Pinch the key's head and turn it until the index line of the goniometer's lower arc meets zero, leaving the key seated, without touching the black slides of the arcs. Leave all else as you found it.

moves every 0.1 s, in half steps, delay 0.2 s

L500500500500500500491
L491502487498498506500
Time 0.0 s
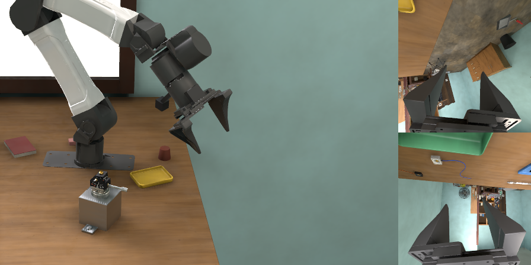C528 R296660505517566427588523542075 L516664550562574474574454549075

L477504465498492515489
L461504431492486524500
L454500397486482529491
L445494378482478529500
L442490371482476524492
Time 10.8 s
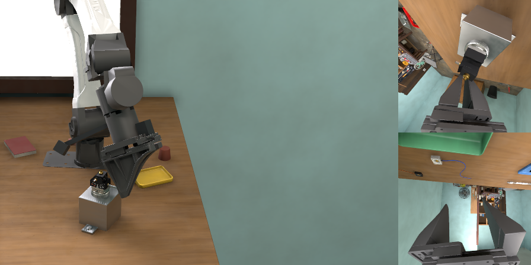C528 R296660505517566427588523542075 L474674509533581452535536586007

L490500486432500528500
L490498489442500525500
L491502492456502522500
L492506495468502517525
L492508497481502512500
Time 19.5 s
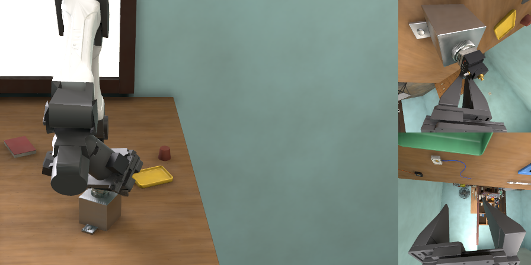C528 R296660505517566427588523542075 L476672513561575527535444576007

L492512483425498529500
L489510484425498529500
L490510482427500530500
L490508482427502530500
L490506482427502530500
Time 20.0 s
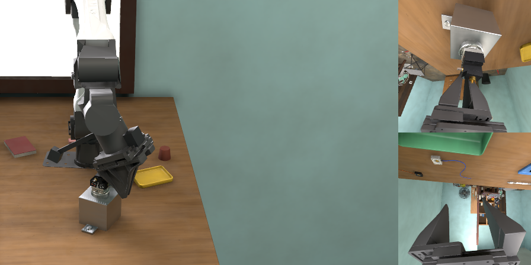C528 R296660505517566427588523542075 L475674510544588482538500592007

L490506482427500530500
L490504482426500531500
L489500484429500531500
L492498486438500527500
L495498490447500524500
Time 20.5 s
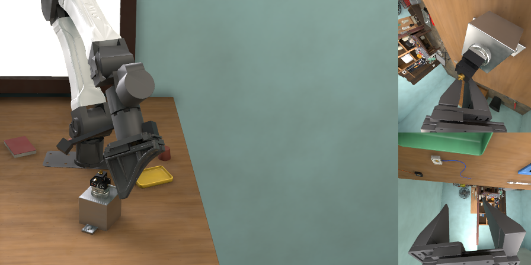C528 R296660505517566427588523542075 L474675507526571434531558575007

L495504492461500518500
L496508495474500515525
L495510497487500509500
hold
L497508501
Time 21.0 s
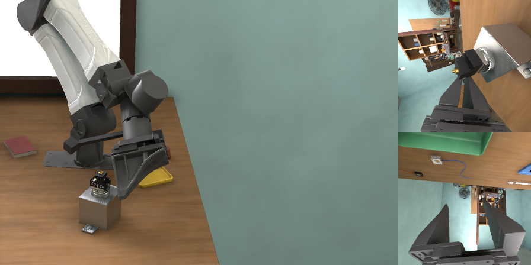C528 R296660505517566427588523542075 L473674506517549414520583551022

L499506502503500502500
L499506502515502498500
L502506501532504490500
L504504505551504480500
L505500510566504471500
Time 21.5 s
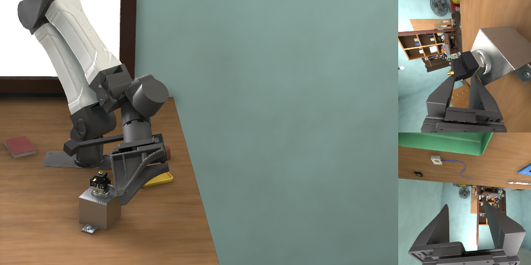C528 R296660505517566427588523542075 L473676506516553417520581556032

L508496514579506465500
L509492515588506461500
L509488515588504461500
L509486513589502459500
L508482510588502461500
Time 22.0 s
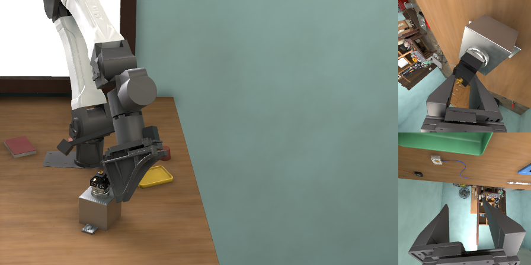C528 R296660505517566427588523542075 L474676509531586460536529589032

L508482505586504462500
L507482504583506462500
L506484502573506466500
L504486498558504472500
L504492493538502481500
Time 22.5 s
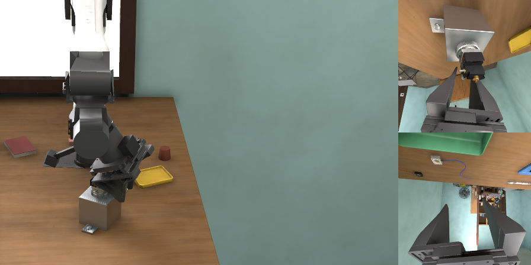C528 R296660505517566427588523542075 L475673513557580521536453581032

L503496492
hold
L500500496502502497500
hold
L500500496499500497476
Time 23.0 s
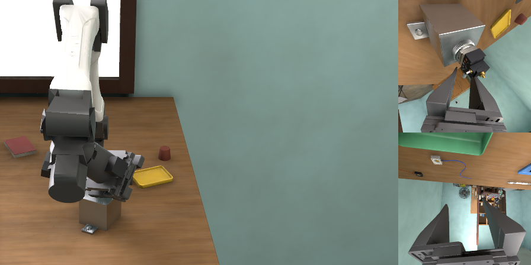C528 R296660505517566427588523542075 L476671513565567537531433567032

L500498496499500497500
hold
hold
L500500496498500499497
hold
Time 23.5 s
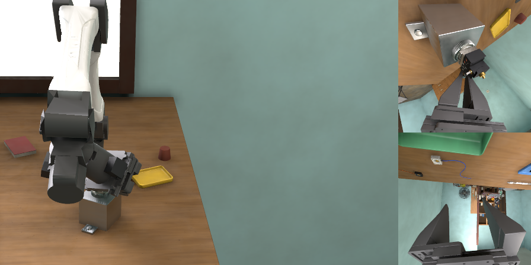C528 R296660505517566427588523542075 L476671513565566537531432567007

L500500493
L501502491488500504500
L499504490475500510500
L497506489458498514500
L496508488446496518500
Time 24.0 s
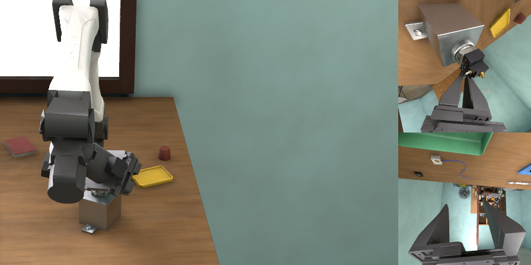C528 R296660505517566427588523542075 L476671513564568536532434568006

L494510487437498522500
L493510484429498526500
L492508486425498529500
L491508485424500530500
L489506484428500528500
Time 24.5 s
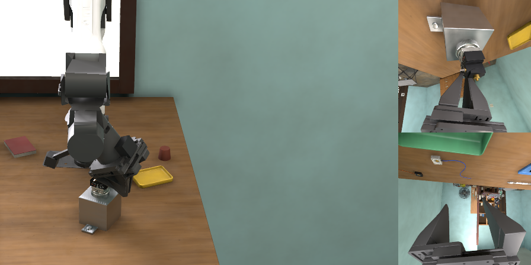C528 R296660505517566427588523542075 L475673512551586502538475589006

L489504484428500528500
L489504484427502530500
L489502484424502530500
L489500484427500530500
L491498485430500529500
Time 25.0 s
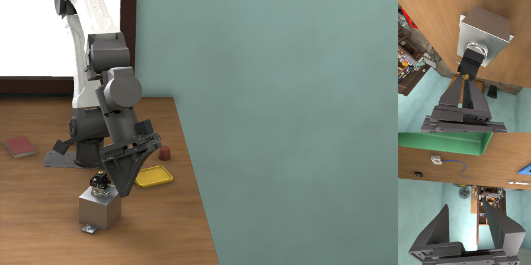C528 R296660505517566427588523542075 L474674509533582452536536586006

L491498487437500529500
L493498489445502524500
L495502492461500518500
L495506497474500515525
hold
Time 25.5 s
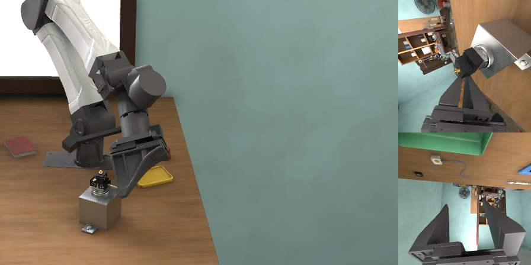C528 R296660505517566427588523542075 L473674506518554418523579557007

hold
hold
L497506501502500501500
L500508500515502498500
L503512499531502491500
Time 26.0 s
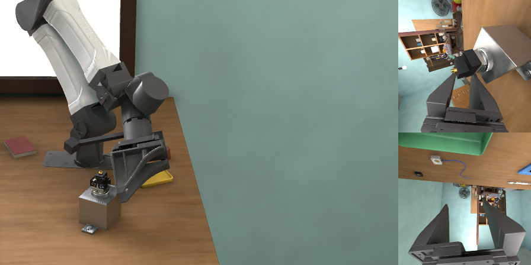C528 R296660505517566427588523542075 L473674506516548414520584551032

L503506502552504481500
L506498506566506471500
L509492513579506465500
L509494515588506461500
L509492515589504459500
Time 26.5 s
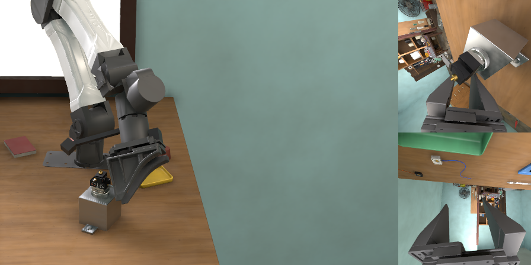C528 R296660505517566427588523542075 L473676508524577441531551580032

L509488513588502461500
L508484510588502461500
L507482507586504462500
L507482504583506462500
L506484499572504468500
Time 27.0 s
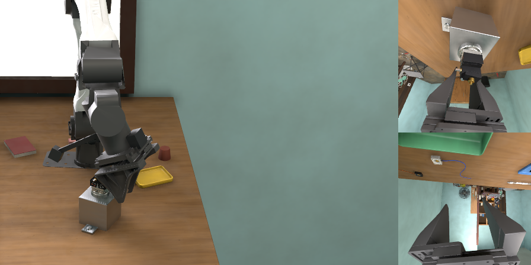C528 R296660505517566427588523542075 L475674512550587505538473589032

L505488496556504474500
L504494493538502481476
L503496495519502488500
hold
L502500494
